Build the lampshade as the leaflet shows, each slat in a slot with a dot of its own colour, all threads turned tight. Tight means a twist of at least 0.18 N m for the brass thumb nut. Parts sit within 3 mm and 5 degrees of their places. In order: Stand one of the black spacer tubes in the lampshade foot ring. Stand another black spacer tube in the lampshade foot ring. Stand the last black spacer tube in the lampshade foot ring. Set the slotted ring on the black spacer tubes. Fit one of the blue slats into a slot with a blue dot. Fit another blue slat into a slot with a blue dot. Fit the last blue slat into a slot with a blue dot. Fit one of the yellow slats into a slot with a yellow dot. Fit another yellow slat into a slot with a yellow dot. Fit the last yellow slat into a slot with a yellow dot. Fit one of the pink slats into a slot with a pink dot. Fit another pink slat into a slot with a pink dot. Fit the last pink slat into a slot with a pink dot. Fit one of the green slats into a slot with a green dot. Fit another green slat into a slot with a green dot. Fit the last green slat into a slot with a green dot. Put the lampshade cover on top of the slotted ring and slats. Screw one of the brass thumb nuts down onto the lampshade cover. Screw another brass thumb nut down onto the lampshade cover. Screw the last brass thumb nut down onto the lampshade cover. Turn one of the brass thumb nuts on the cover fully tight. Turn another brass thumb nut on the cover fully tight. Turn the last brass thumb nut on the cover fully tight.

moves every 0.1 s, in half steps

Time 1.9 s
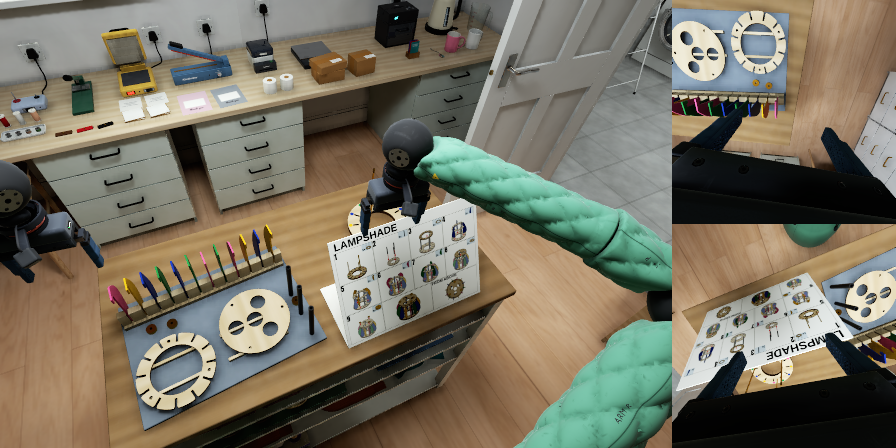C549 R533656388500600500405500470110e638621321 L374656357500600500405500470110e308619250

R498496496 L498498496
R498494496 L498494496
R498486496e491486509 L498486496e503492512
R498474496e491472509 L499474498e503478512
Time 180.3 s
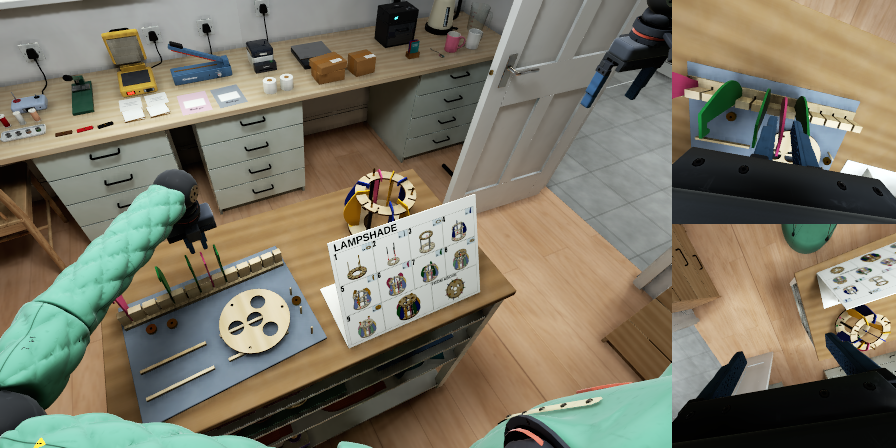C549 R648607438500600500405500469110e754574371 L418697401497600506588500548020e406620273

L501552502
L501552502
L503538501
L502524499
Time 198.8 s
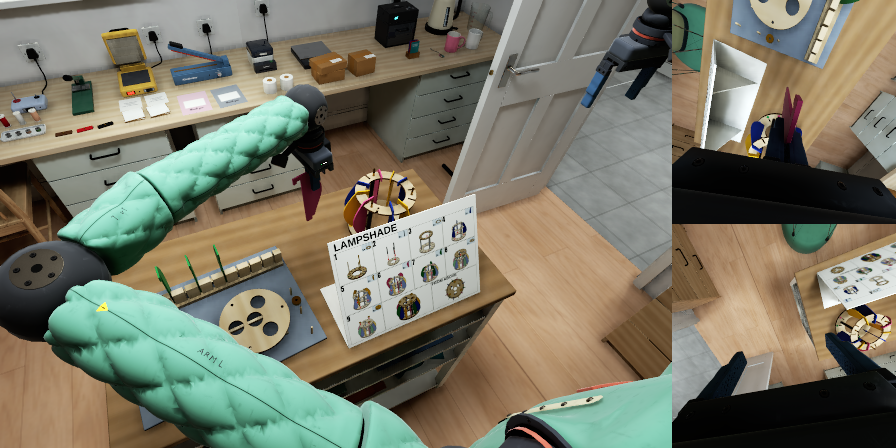C549 R648607438500600500405500469110e754574371 L494658421507600504446500584003e420597312

L620498541501544497500e558498607
L620500541501542497500e563500608
L620500541502542499500e569502607
L623498542502544499500e575504606
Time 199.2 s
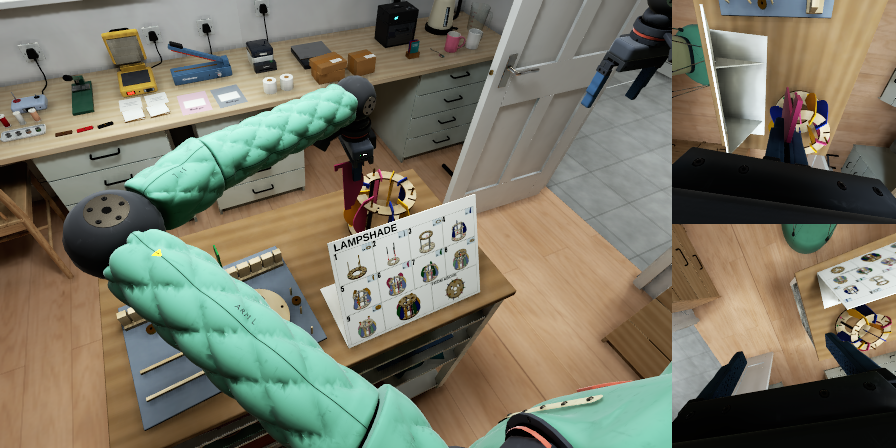C549 R649607438500600500405500469110e754574371 L519658430509600502474500597003e432596332

L620498541500544500500e577508601
L620498541501542497500e584510600
L623498542501544497500e593510600
L619500542502542499500e594514593
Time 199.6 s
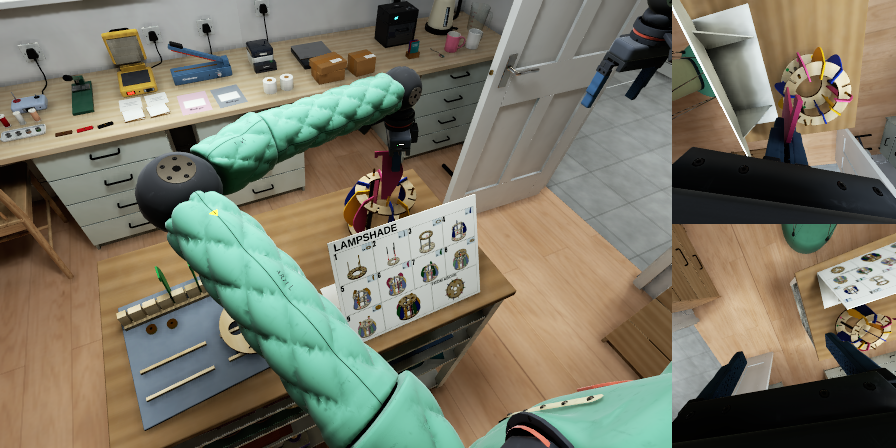C549 R649608438500600500405500469110e754573371 L544658439510600499505501600003e448596351

L620504541502544499500e603518594
L612510537502542499500e597522581
L594536527502534499500e582536568
L562566515502520499500e558546550
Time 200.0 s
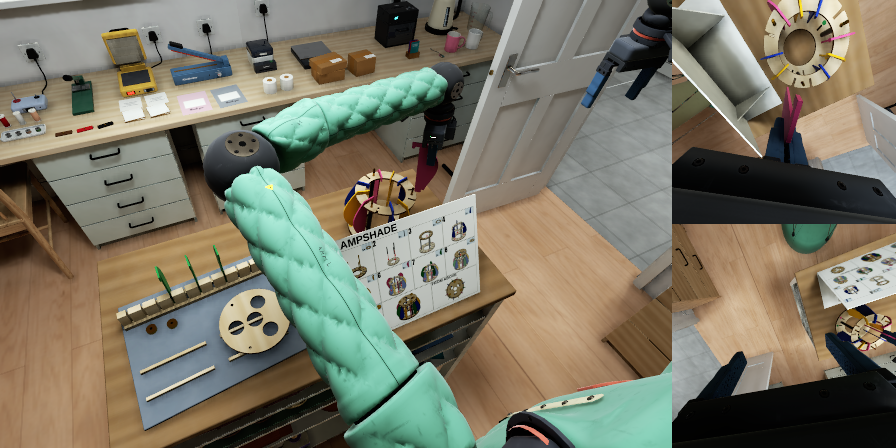C549 R649608439500600500405500469110e754573371 L567662447509600496534501594003e466599366

L530588504e533556533
L512594497e520560524
L506600493e516566521
L506598493e517558518
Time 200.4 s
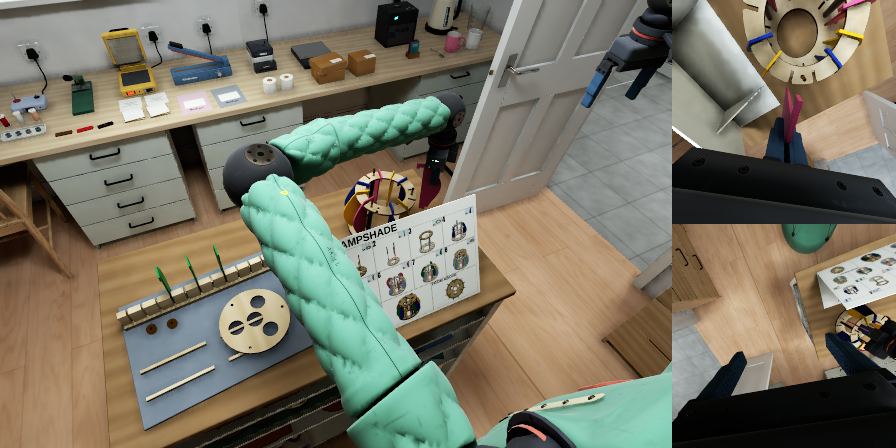C549 R648607438500600500405500469110e754573371 L572682448509599496537500593003e469609371

L508594494500500500500e519558518
L508586494e518554516
L502570495503500507500
L497552497506500513500
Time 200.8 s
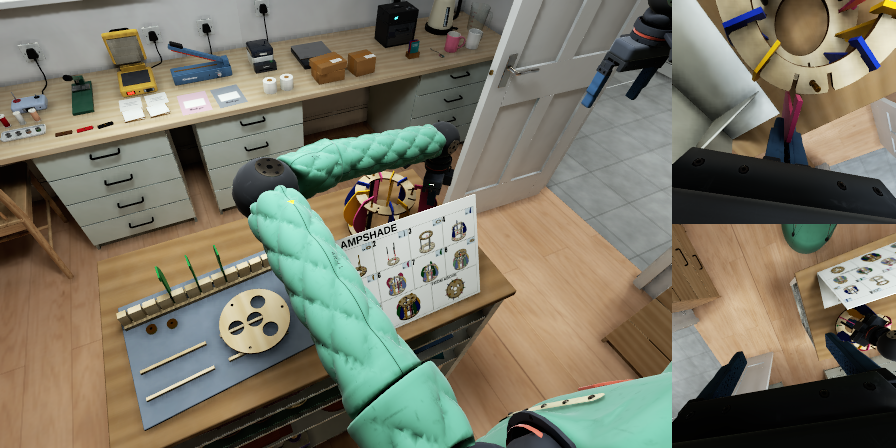C549 R649607439500600500405500469110e754573371 L574700447508600496537500593003e471617373

L497536497507500515500
L497524497506500513500
L497512497
hold
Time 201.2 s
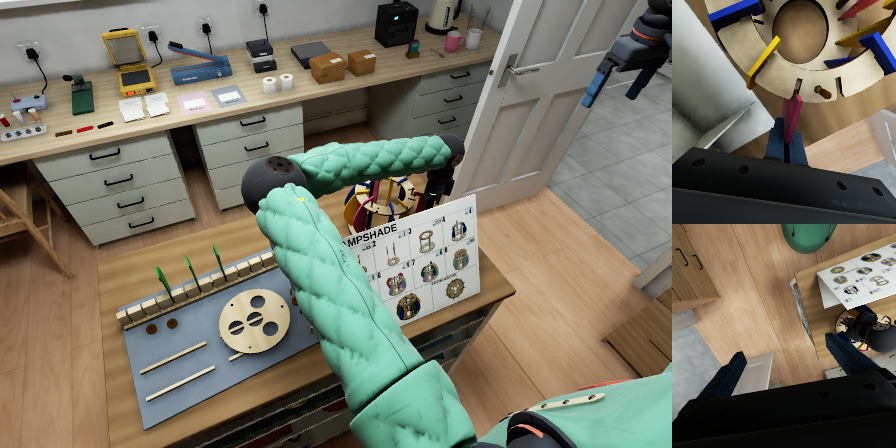C549 R649607438500600500405500469110e754573371 L573706447499600500537500593003e474618375

hold
hold
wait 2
L496498495
hold
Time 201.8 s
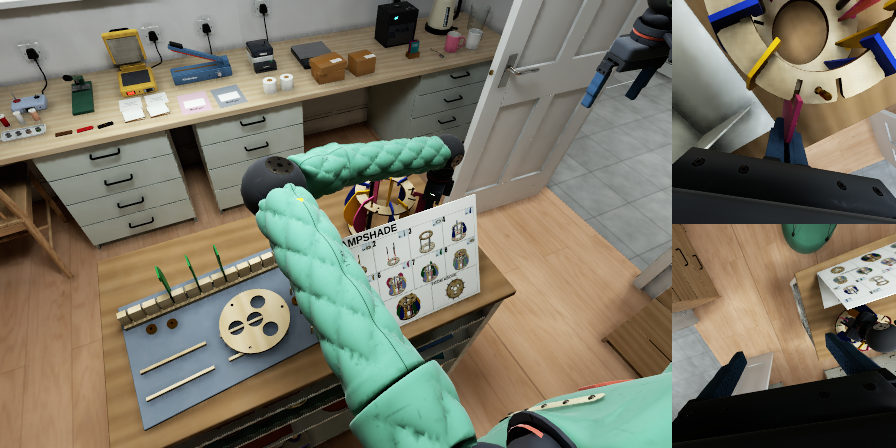C549 R649607438500600500405500469110e754573371 L573706447499600500537500593003e474618375

hold
L498496496
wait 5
L497498499
L495500503
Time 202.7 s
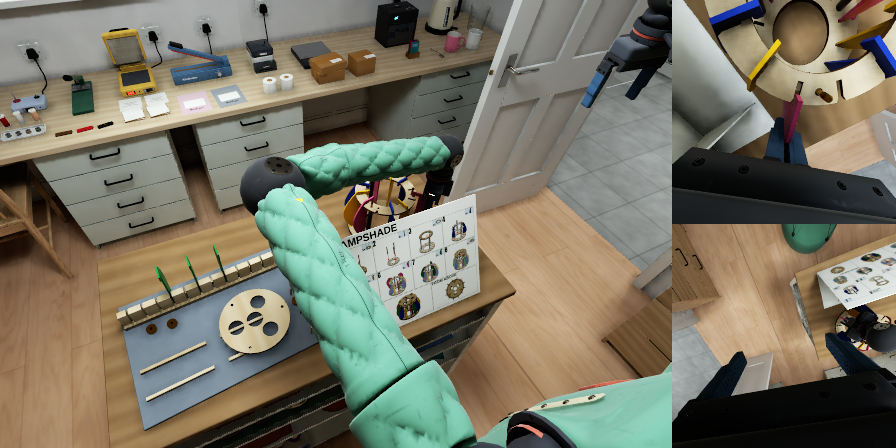C549 R649607438500600500405500469110e754573371 L572706447499600500537500593003e474618374

L489502505
L485502505
L480502505
L477502506e500506500
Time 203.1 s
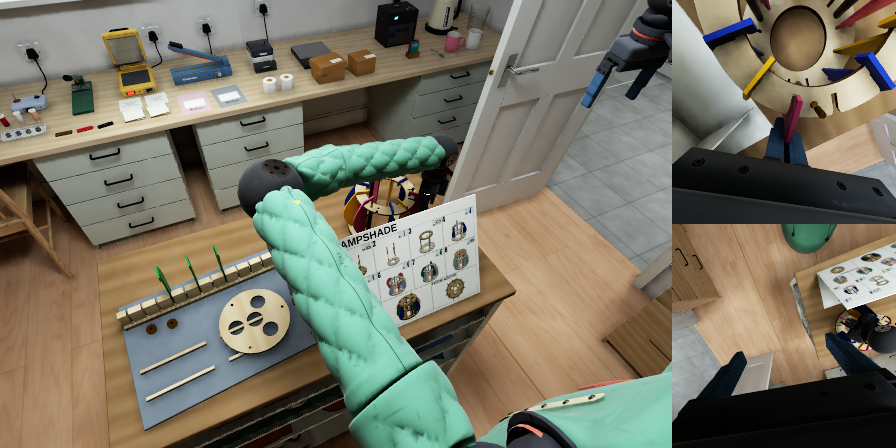C549 R649607438500600500405500469110e754573371 L569708449499600500537500593003e473619374

L478502506
L482504504
L491508500
L495508498
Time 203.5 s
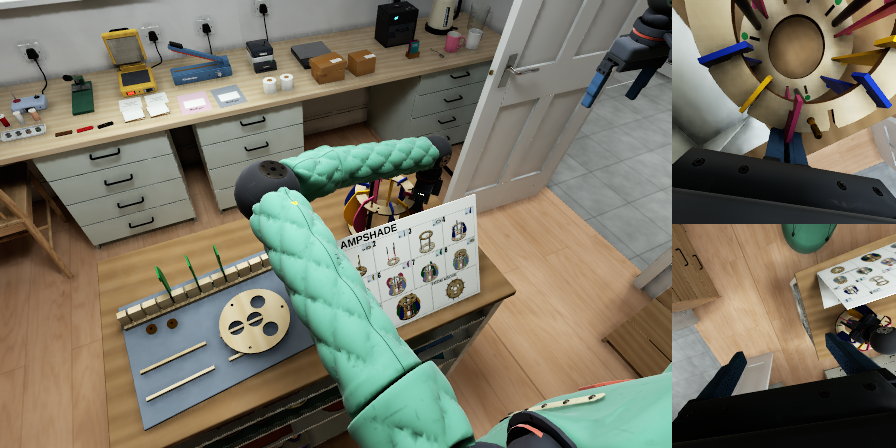C549 R649607438500600500405500469110e754573371 L567709450499600500537500593003e471619373

hold
hold
hold
L499500498
L499504498
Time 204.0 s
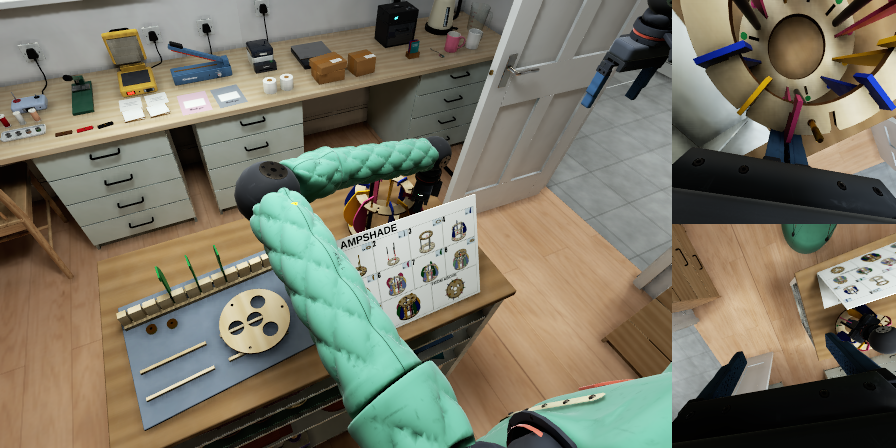C549 R649607438500600500405500469110e754573371 L566710450499600500537500593003e471620373

L498506496
L498504496
hold
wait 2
L499498498500500500515
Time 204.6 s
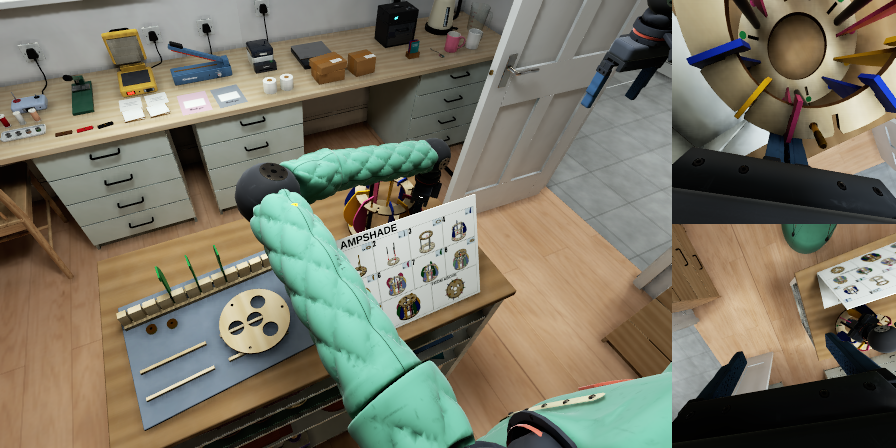C549 R649607438500600500405500469110e754573371 L566711450499600500537500593003e471621373

hold
hold
hold
hold
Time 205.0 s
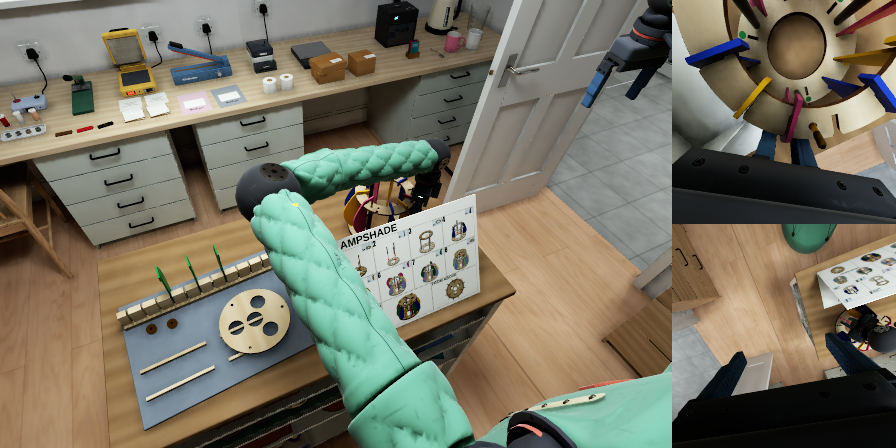C549 R649607438500600500405500469110e754573371 L566712450499600500537500593018e472621373

hold
hold
L498474496
L498448496
L498414496e504464500
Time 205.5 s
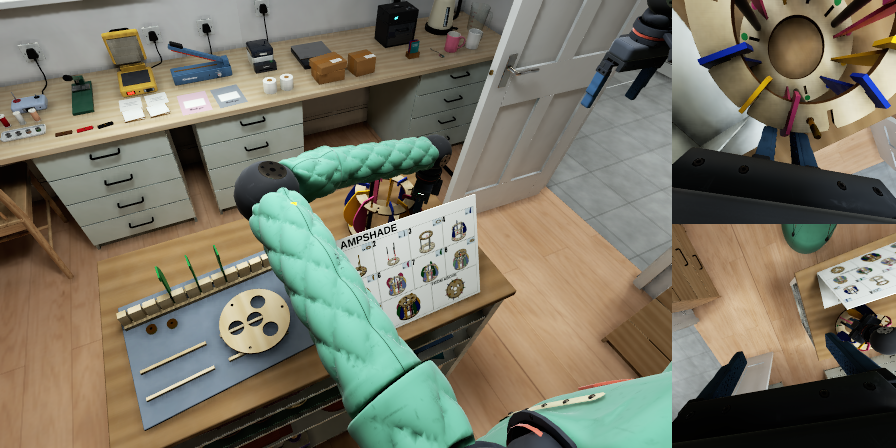C549 R649608439500600500405500469110e754573371 L566707450499600500537500593018e471619373

L493396494e500452496
L473392488500504500500e484454485
L443402482500506500500e462462471
L410438471500512500500e440478455
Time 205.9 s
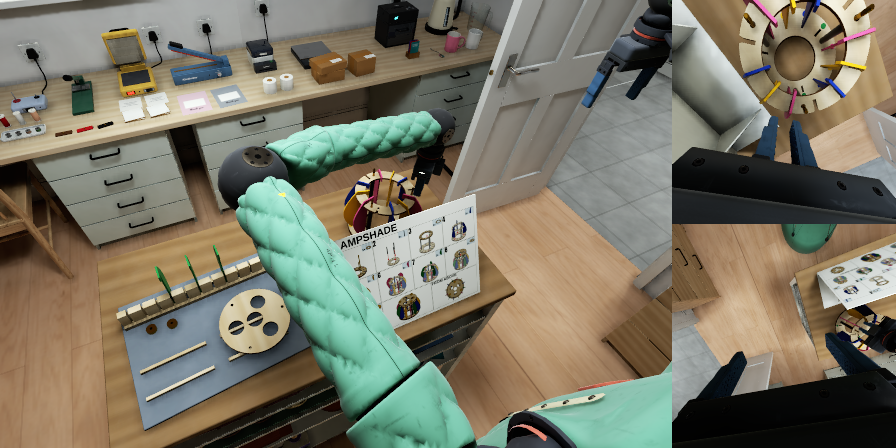C549 R649607438500600500405500469110e754573371 L561687448499600500539500592018e465607368

L387470464500516500500e426494444
L372492458498518501500e421508438
L371496460498518501503e423510434
L373498459500518500500e426512431
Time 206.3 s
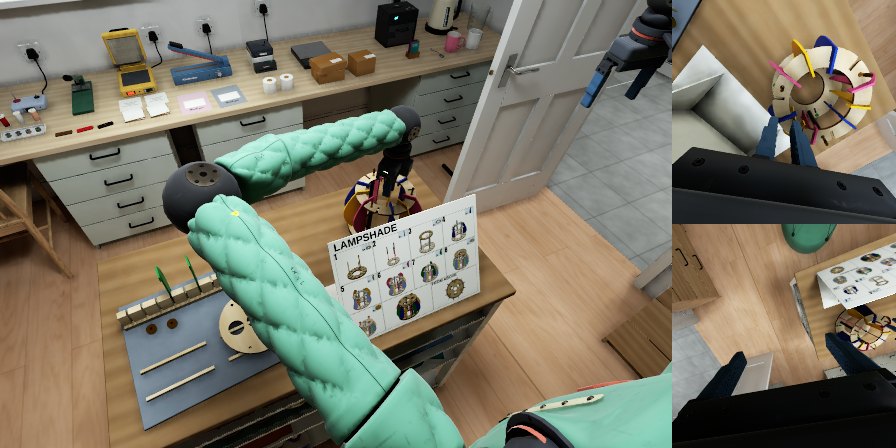C549 R648607438500600500405500469110e754573371 L537683441499600500550500587018e448606354

L373496459500518500500e429510427
L372496458500518500500e433514425
L375498459500518500500e440514427
L371498458498518501500e443512425
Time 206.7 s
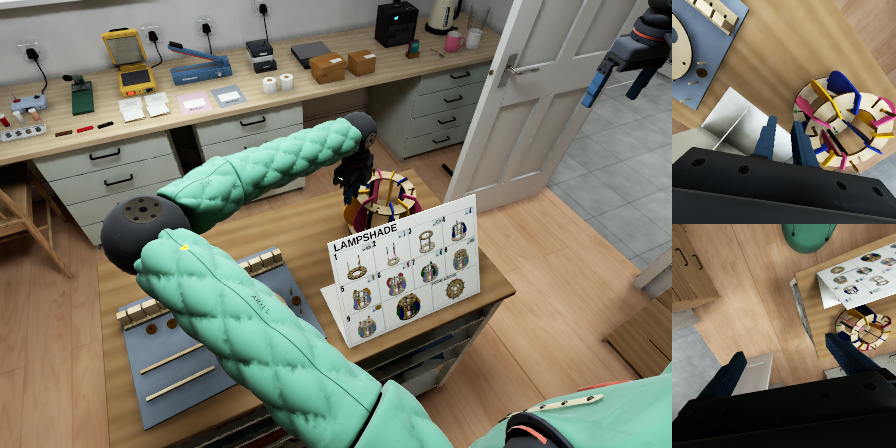C549 R649607438500600500405500469110e754574371 L511683433500600501560500580021e432607335

L373498459498516501500e448514425
L373498459500516500500e452514425
L375498459500518500500e458514427
L372498458500518500500e461514425
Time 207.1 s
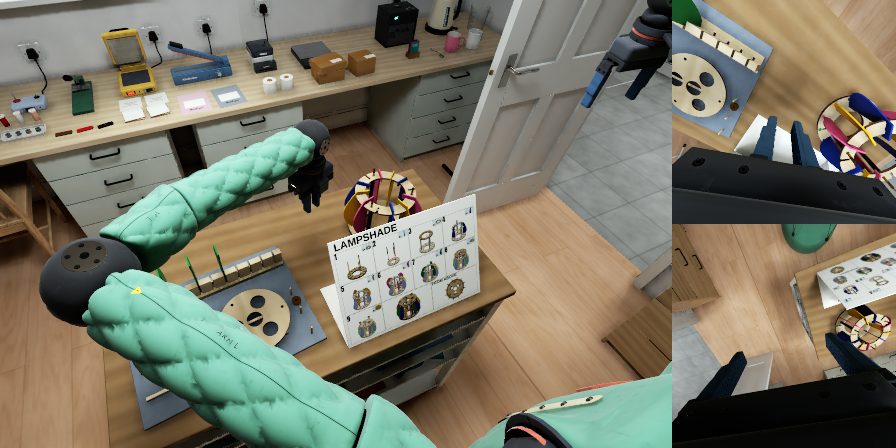C549 R648607438500600500405500469110e754574371 L485683425500600500570500571021e420609317

L375496459500516500500e465518428
L371498458500516500500e468520431
L373498459500518500503e473512433
L372500458500518500500e478512438
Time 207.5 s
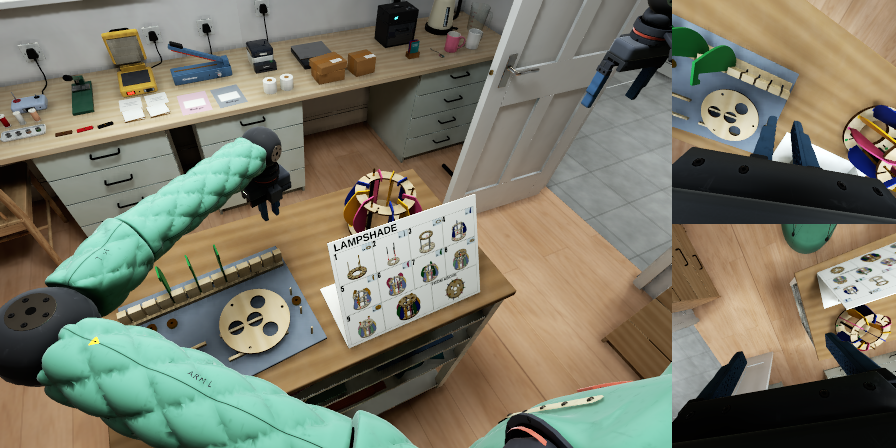C549 R648607438500600500405500469110e754574371 L459683417500600500578500562021e412611299

L376498460501518502500e481512440
L374498461501518502500e484512446
L380506460500518500500e487514453
L403520467500514500500
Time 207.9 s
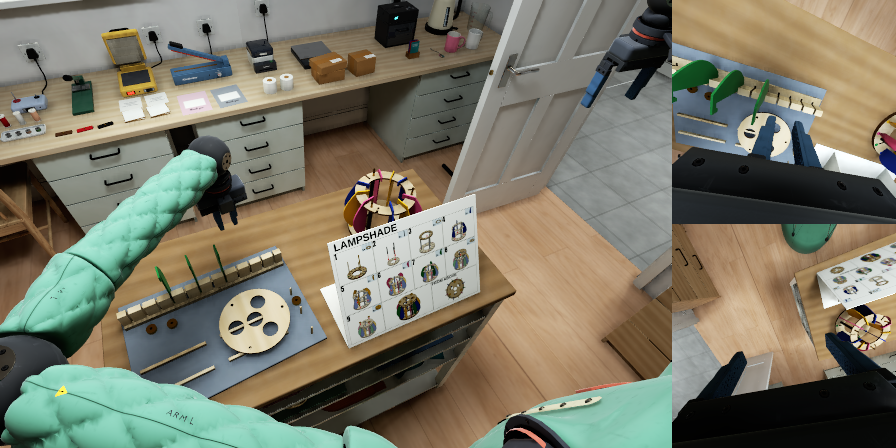C549 R648607438500600500405500469110e754574371 L434684410500600501586499552024e408614285

L433534478501508502500
L466534489499504503500
L489526494
L502512499
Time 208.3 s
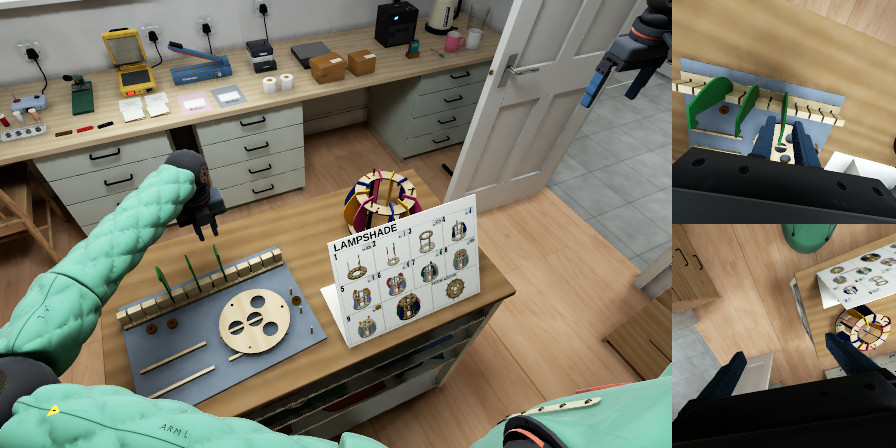C549 R648607438500600500405500469110e754574371 L424691407500600500588500548024e407617282

L504502498
hold
hold
hold
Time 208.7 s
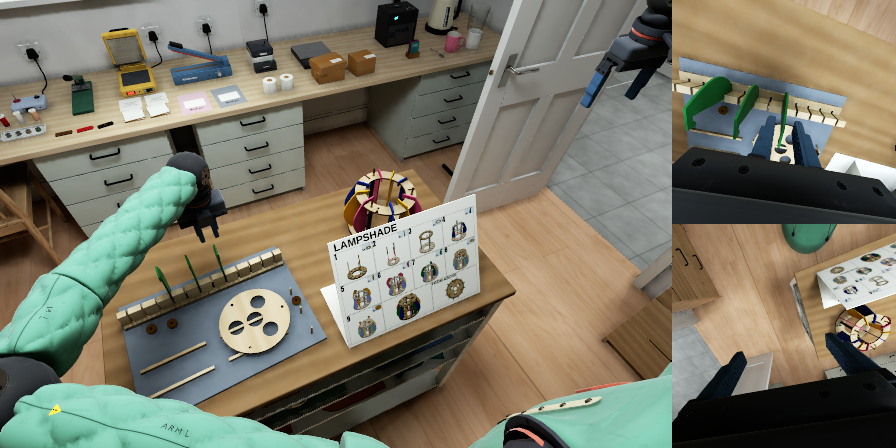C549 R648607438500600500405500469110e754574371 L424692407500600500588500548024e407617281

hold
L503496501
hold
hold
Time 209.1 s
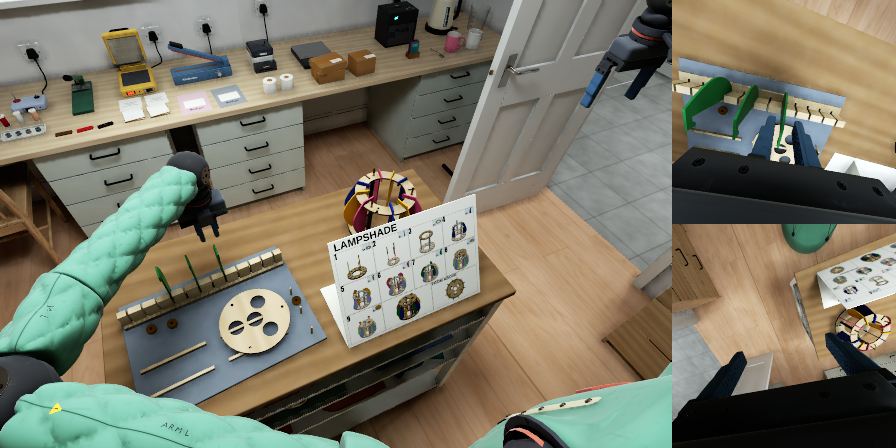C549 R648607438500600500405500469110e754574371 L424692407499600500588500548024e407617282

hold
hold
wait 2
L504512498
L504530500500500500496
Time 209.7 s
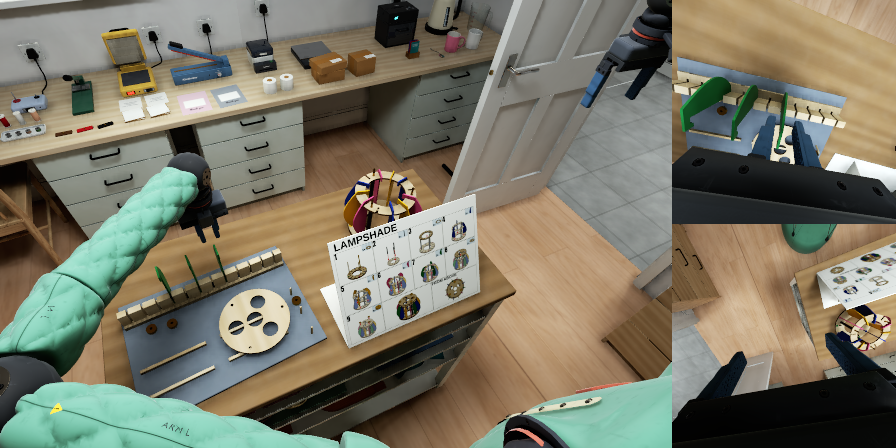C549 R648607438500600500405500469110e754574371 L424693407499600500588500548024e407617282

L504544500
L502550499500500500494
L501554497e505512524
L501552497
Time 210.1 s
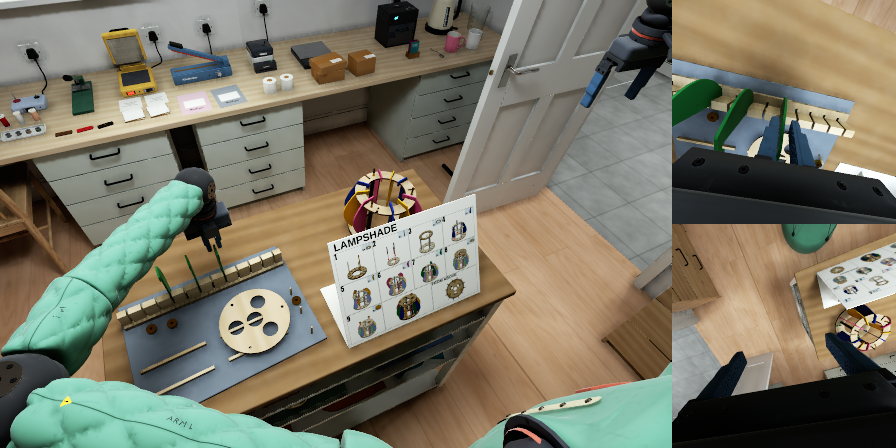C549 R648607438500600500405500469110e754574371 L425705407500600500588500548015e408620284

L501540497
L501526497
L501510497
L501502497500500500497
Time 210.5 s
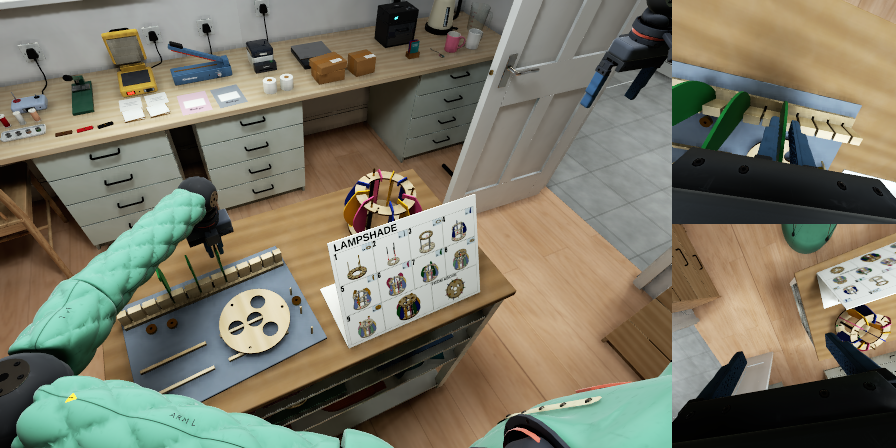C549 R648607438500600500405500469110e754574371 L425710407500600500588500548015e408622285

L501498497500500500497
L502496499
L502496499500500500488
hold
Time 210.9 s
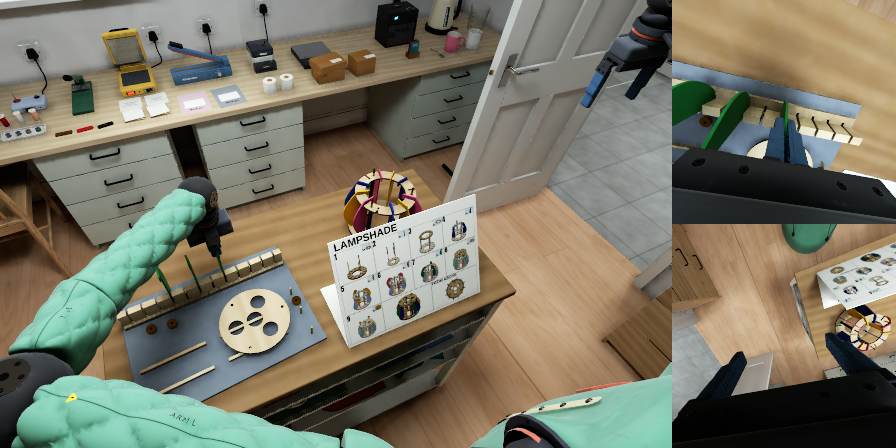C549 R648607438500600500405500469110e754574371 L425710407500600500588500548003e408622285

hold
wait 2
L501474497
L501448497
L501420497
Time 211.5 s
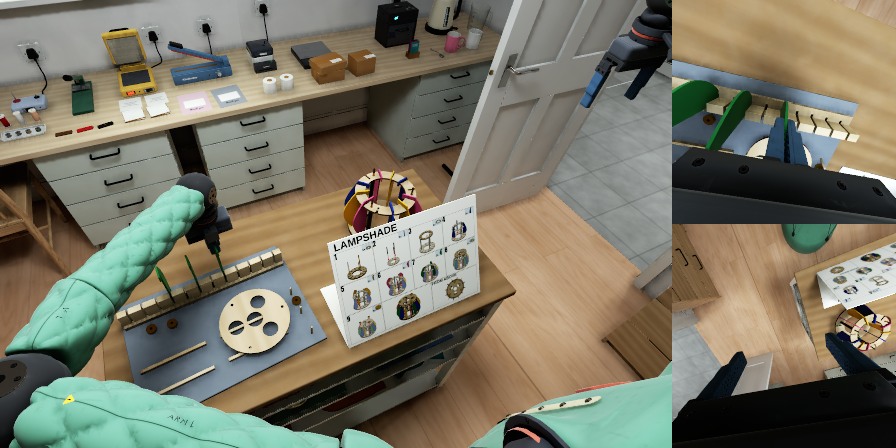C549 R648607438500600500405500469110e754574371 L424705407500600500588500548003e408621284

L503406497e503472505
L504388498e503466501
L504372498e503462503
L502366499500500500500e504464505
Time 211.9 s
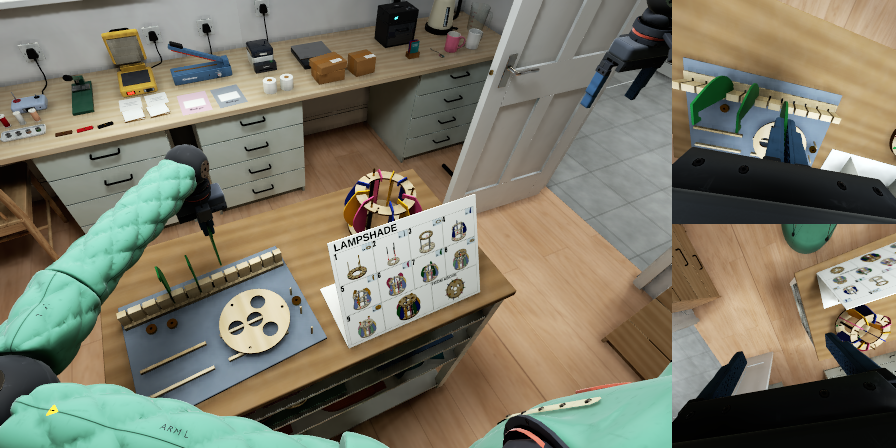C549 R648607438500600500405500469110e754574371 L425684407500600500588500548003e407615281

L506364504e507460515
L527382521e512464541
L556406545498498501500e520464572
L584446567498496501500e528472599
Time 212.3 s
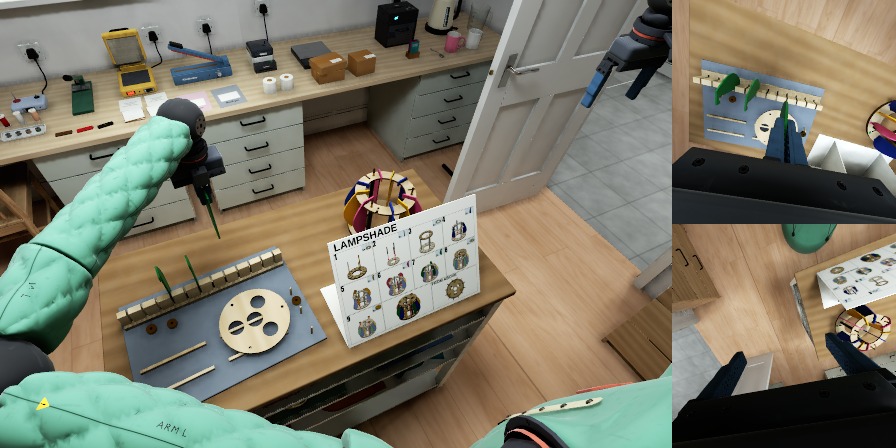C549 R648607438500600500405500469110e754574371 L430660411500600500587500549003e409607286

L601480581500494500500e534480612
L607498585500494500500e540484616
L607500585500494500500e546488618
L607500583502494499500e550488613
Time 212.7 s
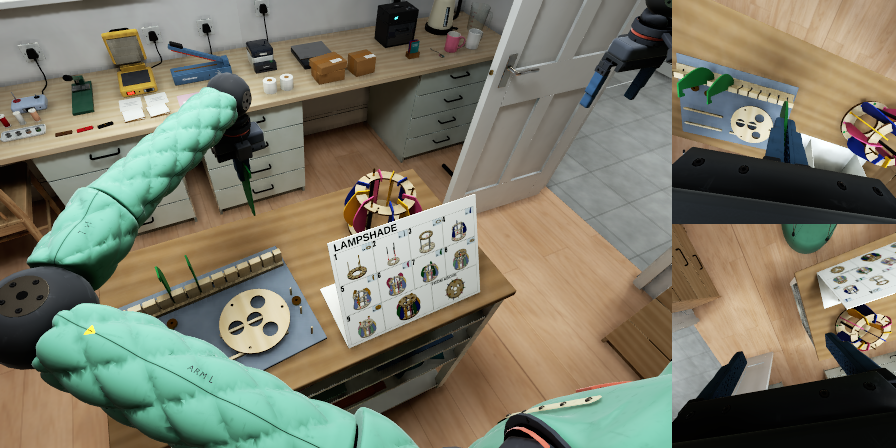C549 R648608439500600500405500469110e754574371 L451658429499600499585501552003e416602306

L606498581502494499500e555492615
L605498579e563494616
L604500582500496500500e569498616
L606502586502494499500e576500617
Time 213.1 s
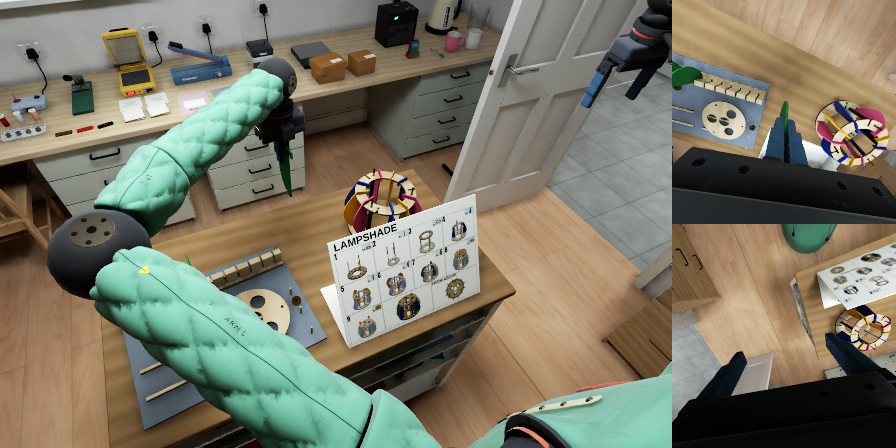C549 R648607438500600500405500469110e754574371 L473659446500600499583501555003e428600327

L603500585501494497500e581502613
L602500583501494497500e585504608
L604500582500494500500
L603500580
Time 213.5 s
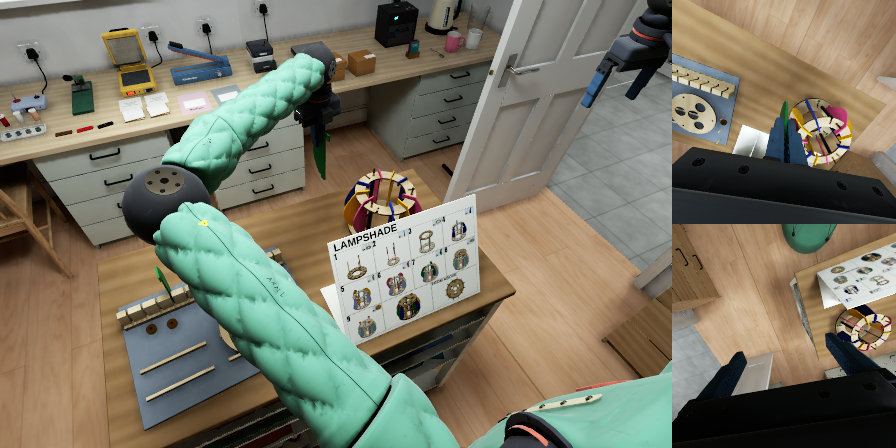C549 R649608439500600500405500469110e754574371 L494660465501600499581500559003e444599348

L601500581502496499500e603516600
L601506581502494499500e611518597
L594516575502494499500e613522591
L573552557e591544573
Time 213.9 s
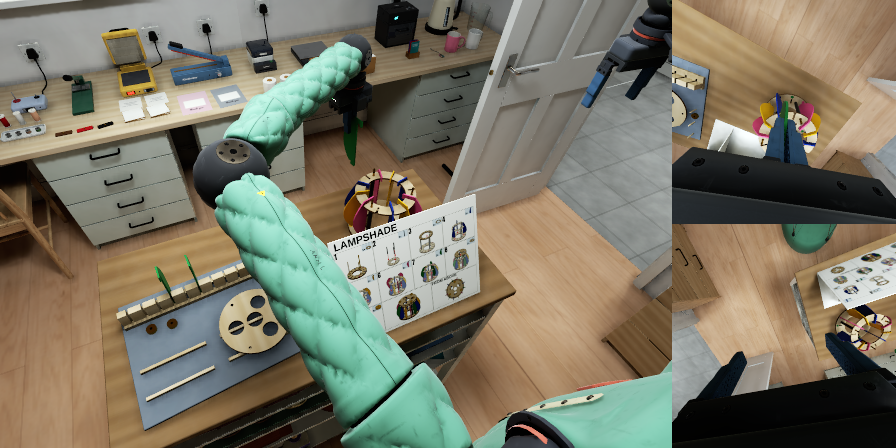C549 R649607438500600500405500469110e754573371 L515662482501600499579500562003e463601365

L542588534e561560551
L513616509502498499500e534570535
L499618498e523570527
L497618495
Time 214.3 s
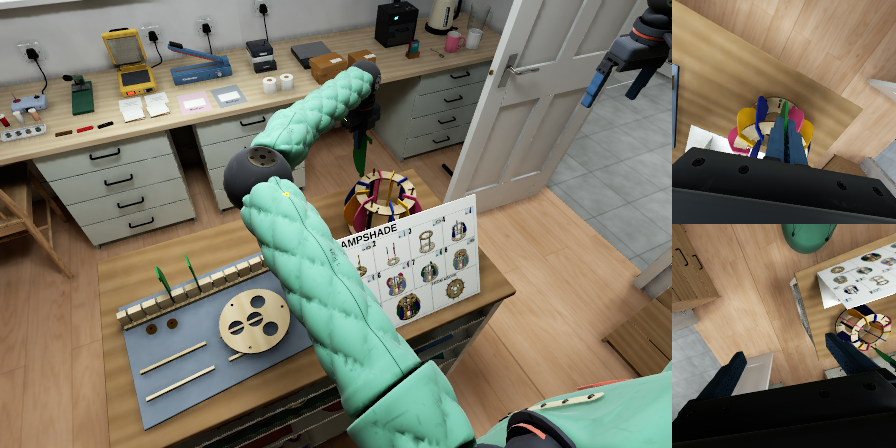C549 R648607438500600500405500469110e754573371 L521683487501600499578500563003e468611371

L500610496
L504588494
L504564494e523544516
L503542492
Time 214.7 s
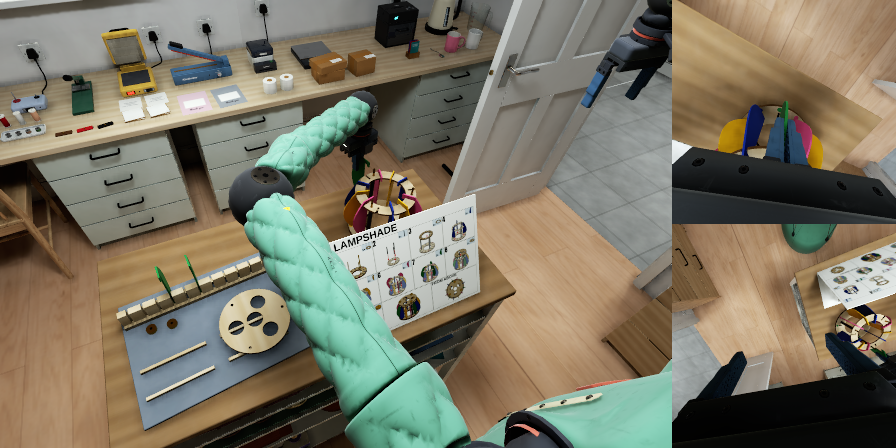C549 R649608439500600500405500469110e754573371 L522702486501600499578499563003e469622372

L501524493
L498514492
hold
hold
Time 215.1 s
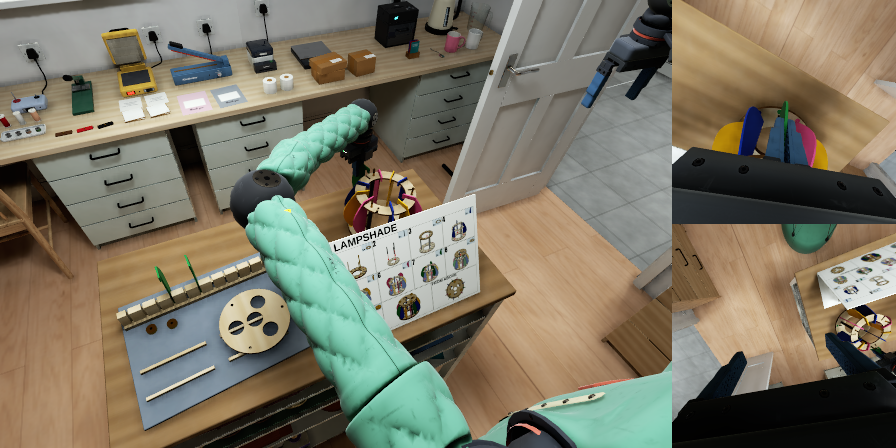C549 R649607438500600500405500469110e754573371 L522706485501600500578499563003e469624372

hold
hold
hold
hold
L496496495
